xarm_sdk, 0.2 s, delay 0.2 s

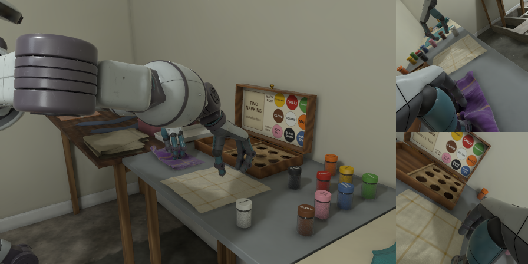R 664 -501 100, -1 1 -100, 100 -9 -1, 46, tips 21 25 153, 30 91 155, 6 92 155. L 708 -96 21, 0 -3 -100, 2 100 -3, 29, tips 21 -31 153, 30 -80 155, 6 -80 155. Base. Camera 23 -1224 497, 56 78 -28, 81 -59 -4
right.set_servo_cartesian([664.1, -500.6, 99.8, -179.7, -0.5, 84.8])
right.set_gripper_position(327)
right.move_thumb(21.4, 25.1, 153.1)
right.move_index(29.8, 91.0, 154.6)
right.move_middle(5.9, 91.6, 154.8)
left.set_servo_cartesian([708.3, -95.5, 21.3, -178.5, 0.3, 178.7])
left.set_gripper_position(209)
left.move_thumb(21.2, -30.8, 152.9)
left.move_index(30.1, -80.3, 154.6)
left.move_middle(5.9, -80.5, 154.5)
base.move(0.0, 0.0, 0.0)

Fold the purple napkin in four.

right.set_servo_cartesian([664.6, -500.5, 99.6, -179.6, -0.5, 84.8])
right.set_gripper_position(329)
right.move_thumb(21.8, 25.3, 153.1)
right.move_index(29.8, 91.6, 154.5)
right.move_middle(5.9, 91.7, 154.8)
left.set_servo_cartesian([708.9, -99.8, 17.6, -178.4, 0.3, 178.7])
left.set_gripper_position(340)
left.move_thumb(21.2, -18.5, 153.3)
left.move_index(30.1, -88.3, 154.6)
left.move_middle(5.9, -88.6, 154.6)
